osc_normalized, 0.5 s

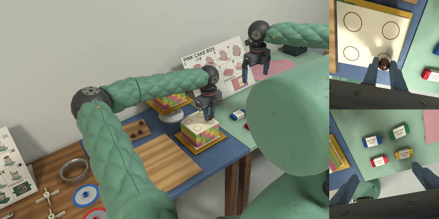R 794 -425 1023, 0 0 -100, 11 -99 0, 110. L 767 -172 907, 0 0 -100, 18 -98 0, 23. Camera -81 269 1642, 79 -22 -58, -35 -93 -12

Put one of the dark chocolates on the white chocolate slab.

[0.002, 0.004, 0.000, 0.000, 0.000, 0.001, -0.99, -0.006, -0.003, -0.098, 0.000, 0.000, 0.001, 0.42]
